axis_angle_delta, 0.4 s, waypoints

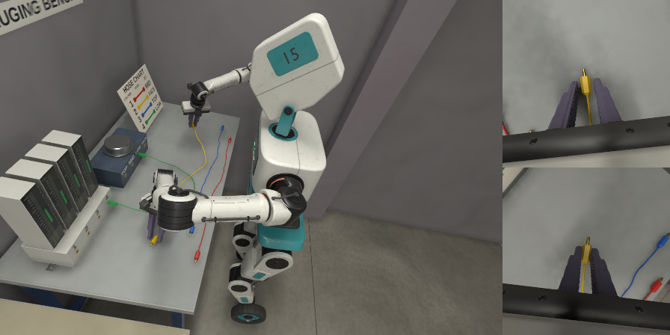R 446 -424 107, 16 -30 -94, -89 -46 0, 16. L 462 198 17, 9 33 -94, 96 -27 0, 28. Base. Camera 239 716 946, -9 -72 -69, -98 -4 18

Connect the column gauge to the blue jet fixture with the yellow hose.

right position: 0.0 0.0 0.0; rotation: -0.34 -0.20 -0.92 0.5; gripper: 0.0
left gripper: 0.0
base: 0.0 0.0 0.0
